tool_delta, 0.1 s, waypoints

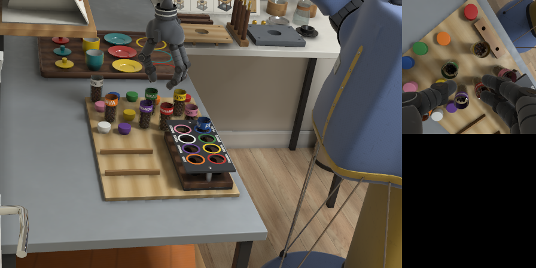R 1 809 1719, 7 100 -3, 89 -7 -46, 40, tips 0 -32 177, 15 30 178, -15 31 178. Base. Camera 960, 7 49 87, 99 -13 0

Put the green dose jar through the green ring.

R513459513501500498501t500500500i500500500m500500500 B500500500
